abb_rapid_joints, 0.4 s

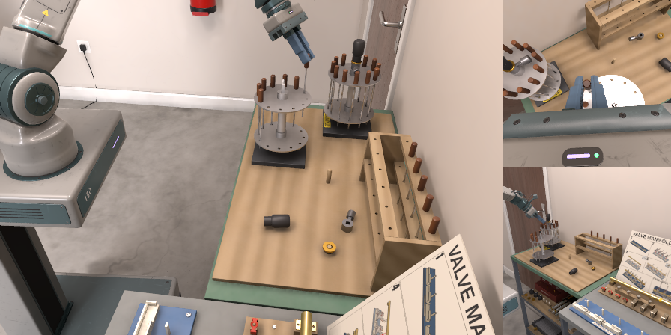R joints -64 39 -44 89 -13 41 70, 641 242 274, 56 -33 -76, -50 -87 0, 11. Torso joints 541. Camera 554 -733 691, -4 79 -61, 100 5 0
MoveAbsJ [-63.8,39.4,-44.4,88.8,-13.1,40.7,70.2], vmax, fine, tool0;
g_MoveTo 10.8;
Set_torso [541.0];

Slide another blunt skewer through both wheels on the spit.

MoveAbsJ [-63.6,43.6,-43.8,91.6,-12.4,35.0,72.9], vmax, fine, tool0;
g_MoveTo 0.0;
